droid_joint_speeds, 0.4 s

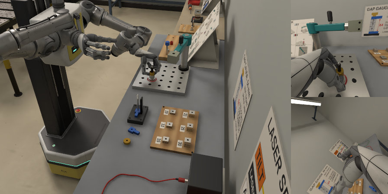R joints -31 107 65 144 -145 90 -9, 493 -406 1188, 99 13 -3, 13 -99 8, 104, tips 9 -10 133, 25 112 135, 7 113 135, -11 113 131. L joints 67 19 -68 117 16 -101 124, 602 -126 902, 32 -45 -83, -91 -38 -15, 12, tips 16 -29 122, 18 -67 123, 7 -47 77, -11 -43 68. Torso joints 574. Base. Camera 839 -1267 1621, -19 78 -60, 97 24 0

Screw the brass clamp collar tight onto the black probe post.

[0.00, 0.01, 0.00, 0.00, 0.00, 0.00, 0.00, 0.00, 0.000, 0.000, 0.000, 0.000, 0.000, 0.000, 0.000, 0.000, 0.000, 0.000, 0.000, 0.000, -0.05, 0.19, 0.04, 0.08, 0.09, 0.44, -0.30, 1.00, 0.000, 0.000, 0.000, 0.000, 0.000, 0.000, 0.000, 0.000, -0.011, 0.000, 0.000, -0.011, 0.000, 0.000, 0.000, 0.000]
